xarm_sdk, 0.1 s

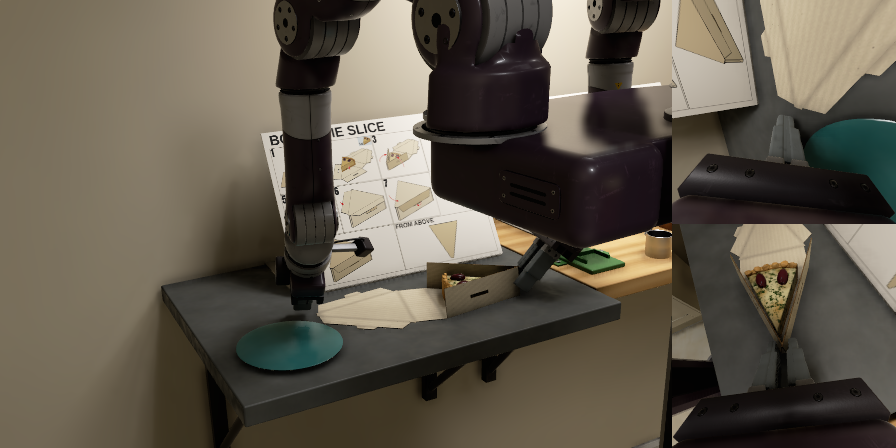R 382 -163 25, 21 60 -77, 94 -33 0, 14. L 509 187 27, 58 -17 -80, -74 32 -60, 0. Base. Camera -523 660 522, 84 -44 -31, -48 -88 -5
right.set_servo_cartesian([382.3, -163.0, 25.2, 179.9, -39.5, 70.7])
right.set_gripper_position(131)
left.set_servo_cartesian([509.0, 187.5, 26.5, -143.4, 3.6, -110.9])
left.set_gripper_position(0)
base.move(0.0, 0.0, 0.0)

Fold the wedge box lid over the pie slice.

right.set_servo_cartesian([382.3, -163.2, 25.1, 179.9, -39.6, 70.8])
right.set_gripper_position(58)
left.set_servo_cartesian([510.3, 188.4, 16.5, -142.3, 4.8, -110.4])
base.move(0.1, 0.2, 0.0)
